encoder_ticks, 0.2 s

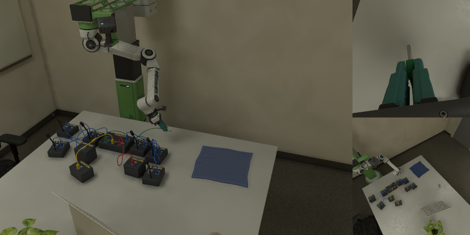R joints -110 77 119 84 -43 -67 69, 443 528 115, -21 48 -85, 91 41 1, 12. Torso joints 562. Base. Camera 2154 1287 1314, -80 -32 -51, -35 94 -3
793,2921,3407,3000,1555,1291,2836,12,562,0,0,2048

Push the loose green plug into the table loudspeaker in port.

757,2928,3344,3016,1406,1240,2839,0,562,0,0,2048
